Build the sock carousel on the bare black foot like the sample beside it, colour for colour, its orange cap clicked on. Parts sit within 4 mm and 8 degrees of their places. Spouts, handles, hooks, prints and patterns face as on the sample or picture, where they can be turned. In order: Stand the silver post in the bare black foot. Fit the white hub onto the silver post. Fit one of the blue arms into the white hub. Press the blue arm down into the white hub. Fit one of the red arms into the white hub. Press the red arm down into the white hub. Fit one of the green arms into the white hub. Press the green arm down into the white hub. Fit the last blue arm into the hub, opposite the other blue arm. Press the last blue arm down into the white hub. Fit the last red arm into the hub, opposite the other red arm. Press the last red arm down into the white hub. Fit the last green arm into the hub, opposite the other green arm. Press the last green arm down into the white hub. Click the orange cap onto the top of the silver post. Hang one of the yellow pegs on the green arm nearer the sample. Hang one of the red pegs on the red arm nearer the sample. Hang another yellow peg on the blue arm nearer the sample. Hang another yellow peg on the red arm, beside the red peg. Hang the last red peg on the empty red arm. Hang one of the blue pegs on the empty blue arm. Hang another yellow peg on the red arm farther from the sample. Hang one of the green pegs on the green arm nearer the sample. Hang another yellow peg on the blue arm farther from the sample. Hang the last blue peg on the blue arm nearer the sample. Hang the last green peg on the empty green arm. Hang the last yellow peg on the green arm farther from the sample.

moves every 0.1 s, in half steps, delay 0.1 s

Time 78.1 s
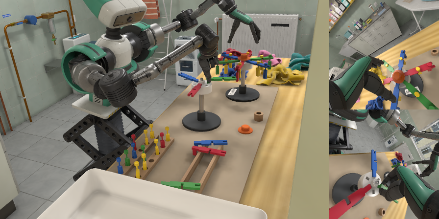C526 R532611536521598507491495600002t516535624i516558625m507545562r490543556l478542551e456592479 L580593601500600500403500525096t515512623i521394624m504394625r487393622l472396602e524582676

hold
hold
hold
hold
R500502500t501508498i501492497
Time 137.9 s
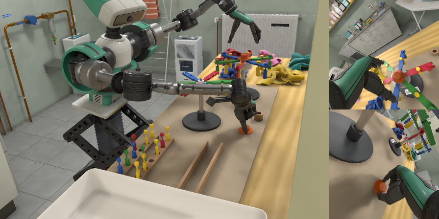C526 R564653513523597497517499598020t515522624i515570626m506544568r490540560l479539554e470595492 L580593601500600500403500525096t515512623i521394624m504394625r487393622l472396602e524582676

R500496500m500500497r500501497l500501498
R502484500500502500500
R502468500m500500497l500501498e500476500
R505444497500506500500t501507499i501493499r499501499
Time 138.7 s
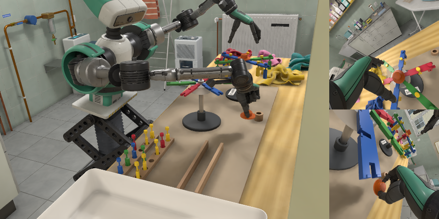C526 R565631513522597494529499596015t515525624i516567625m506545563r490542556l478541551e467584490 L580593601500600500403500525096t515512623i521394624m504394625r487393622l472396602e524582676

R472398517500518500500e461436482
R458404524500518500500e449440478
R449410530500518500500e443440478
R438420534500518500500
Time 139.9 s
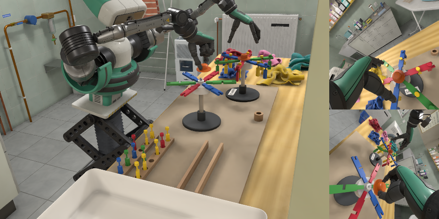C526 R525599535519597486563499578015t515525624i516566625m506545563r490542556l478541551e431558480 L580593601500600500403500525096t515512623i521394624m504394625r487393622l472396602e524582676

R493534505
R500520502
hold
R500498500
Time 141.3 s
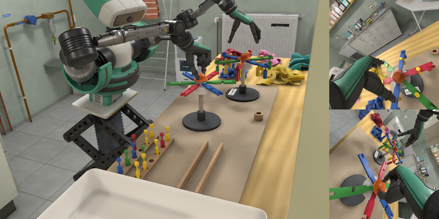C526 R525607535519597483564501577015t515525624i516566625m506545563r490542556l478541551e431559479 L580593601500600500403500525096t515512623i521394624m504394625r487393622l472396602e524582676

R498516500e498496502
R498520500
R500526500
R500534498
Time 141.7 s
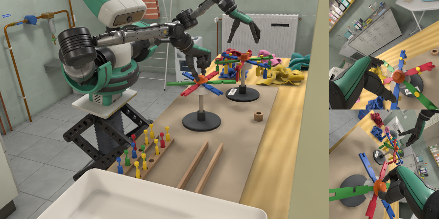C526 R525609536520597483564500577015t514525624i515566625m506545563r490542556l478541551e431558479 L580593601500600500403500525096t515512623i521394624m504394625r487393622l472396602e524582676

R501540496
R499546496499500504500
R501546494
hold
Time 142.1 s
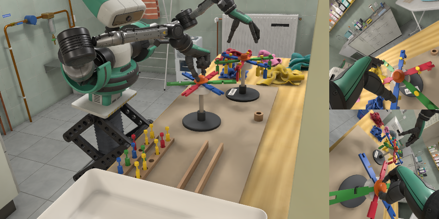C526 R525609536522596483565499576015t512524624i515566624m506545563r490542556l478541551e431558479 L579593601500600500403500525096t515512623i521394624m504394625r487393622l472396602e524582676

hold
hold
hold
R501536494
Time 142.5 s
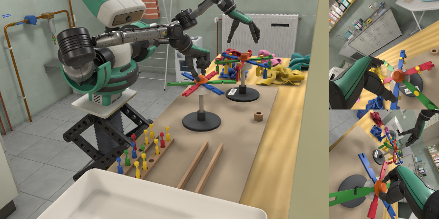C526 R525609536521596482565500576016t511524624i515565624m506545563r490542556l478541551e431558479 L580593601500600500403500525096t515512623i521394624m504394625r487393622l472396602e524582676

R501526494
R503518495
R501508494
R499500496
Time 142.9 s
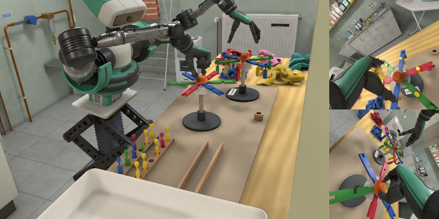C526 R525609536520597483564501576015t513525624i515566625m506545563r490542556l478541551e431559479 L580593601500600500403500525096t515512623i521394624m504394625r487393622l472396602e524582676

R500494498
R500492500
Rt500508498i501492498r500501499
hold
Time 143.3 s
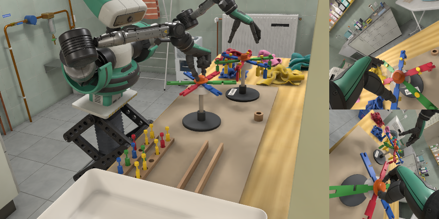C526 R525608536519597483564501577015t515525624i516567625m506545563r490542556l478541551e431559479 L580593601500600500403500525096t515512623i521394624m504394625r487393622l472396602e524582676

hold
hold
hold
R500504500t499507498i501491498
R500506500
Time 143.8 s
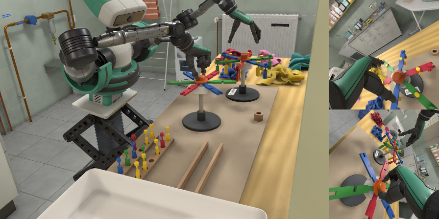C526 R525608536519597483564501577015t514525624i516567625m506545563r490543556l478541551e431559479 L580593601500600500403500525096t515512623i521394624m504394625r487393622l472396602e524582676

R498504500
R498502500
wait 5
R500504498
hold
hold
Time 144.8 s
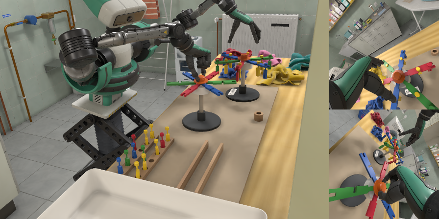C526 R525609536519597483564501577017t514524624i515567625m506545563r490543556l478541551e431559479 L580593601500600500403500525096t515512623i521394624m504394625r487393622l472396602e524582676

Rt499506499i501494499
Rt500502500i500498500
Rt500499500i500501500
Rt500499500i500501500
Rt500498500i500502500
Rt500497500i500503500
Rt500496500i500505500
Ri500505500
hold
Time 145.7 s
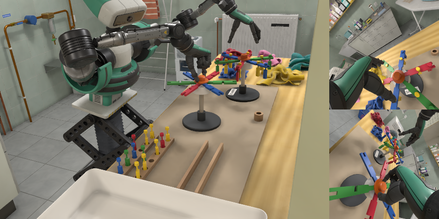C526 R525609535519597483564501577022t513520624i515571625m506545563r490543556l478541551e431559479 L580593601500600500403500525096t515512623i521394624m504394625r487393622l472396602e524582676

Ri500503501
R500500500i501503501
R500492500e497490505
R500482500
R500470502t501500500m500499503r500499502l500499501
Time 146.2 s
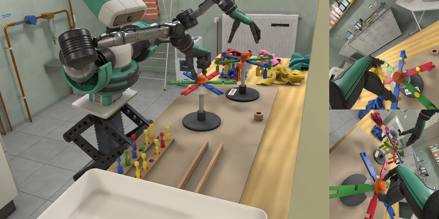C526 R525608535519597483564501577025t513519624i516574626m506545563r490543556l478541551e430558480 L580594601500600500403500525096t515512623i521394624m504394625r487393622l472396602e524582676

R500464502i499500500m500500506r500498506l501497503
R500468500t501500500m500500506r500499504l501498505
R500478500m500500506r500499503l500499503
R500488500m500499505r500499505l500500502
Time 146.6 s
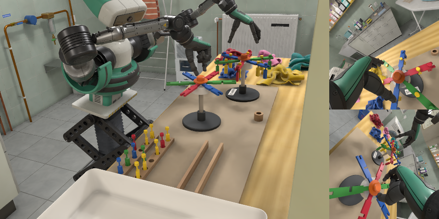C526 R525601535519597483564501577024t514520624i515574626m506544569r490541560l479539555e430557480 L580593601500600500403500525096t515512623i521394624m504394625r487393622l472396602e524582676

Rm500499504l500500502
Rr500500504
R498500500l500500502
hold
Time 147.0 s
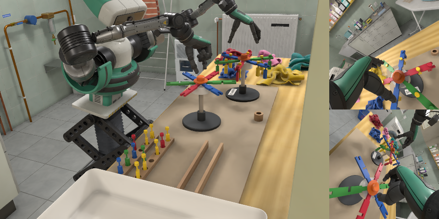C526 R525600535519597483564501577024t514520624i515574626m506543574r490540566l478539558e430557480 L580593601500600500403500525096t515512623i521394624m504394625r487393622l472396602e524582676

Rt501496501i500505501m499500505
Rt500487502i502514502m499502521
Rt500477501i503523500m498522542l501500501
Rt500475499i505524498m498555544
Rt501482497i506516497m501553527
